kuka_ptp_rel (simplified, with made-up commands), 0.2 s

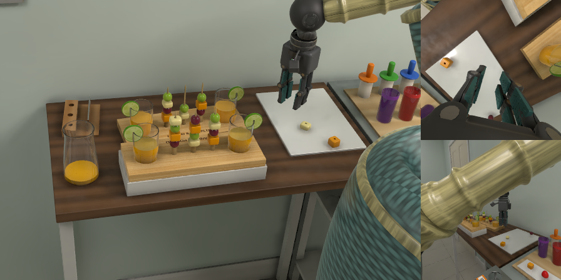R joints 140 50 42 120 -66 -71 -54, 624 -256 107, 0 1 -100, 96 28 1, 32. Torso joints 539. Base. Camera -300 770 955, 62 -51 -59, -60 -80 7

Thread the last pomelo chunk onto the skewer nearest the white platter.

PTP_REL {A1 0.07, A2 3.70, A3 -1.33, A4 2.10, A5 -2.92, A6 -0.68, A7 -3.24}
